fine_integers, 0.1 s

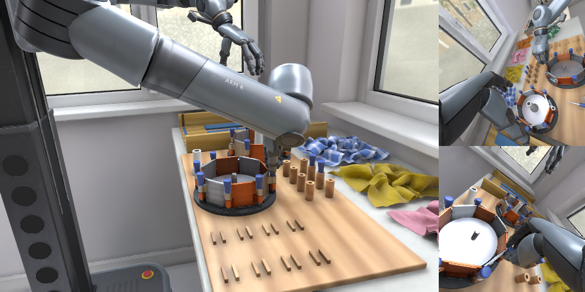R 487 -331 95, 2 7 -100, 33 94 8, 6, tips 17 36 124, 25 59 125, 6 58 124, -14 43 56. L 499 -30 274, 1 -1 -100, -65 76 -1, 96, tips 17 13 122, 29 -106 123, 6 -107 125, -18 -107 121. Base. Camera 236 -916 368, 20 92 -34, 97 -23 -4
48655,-33056,9482,5328,30897,1188,640,1693,3585,12360,2461,5937,12487,560,5813,12439,-1361,4331,5625,49892,-2969,27449,-10801,29444,-133,9600,1686,1267,12195,2906,-10598,12349,560,-10690,12459,-1799,-10700,12100,0,0,0

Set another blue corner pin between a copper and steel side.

48668,-33059,9453,5325,30902,1183,802,1686,3537,12348,2456,5992,12489,560,6013,12439,-1352,4341,5627,49903,-2969,27451,-10801,29445,-128,9600,1684,1260,12197,2906,-10594,12350,560,-10686,12460,-1799,-10704,12098,8,0,1
